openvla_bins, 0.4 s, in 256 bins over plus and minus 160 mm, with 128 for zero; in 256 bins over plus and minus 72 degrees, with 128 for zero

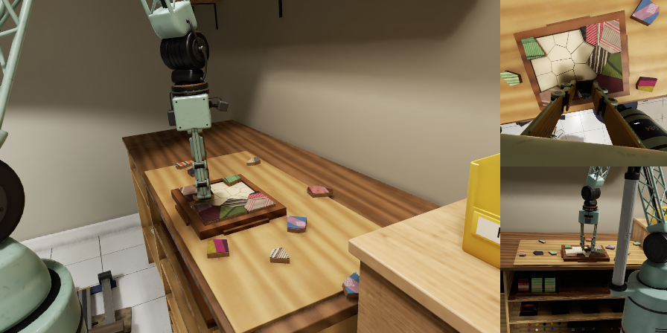R -123 50 921, 8 94 32, 11 31 -94, 42. Base. Camera 1230, -7 -94 -33

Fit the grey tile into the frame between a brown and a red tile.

124 131 132 128 133 130 48 128 128 128
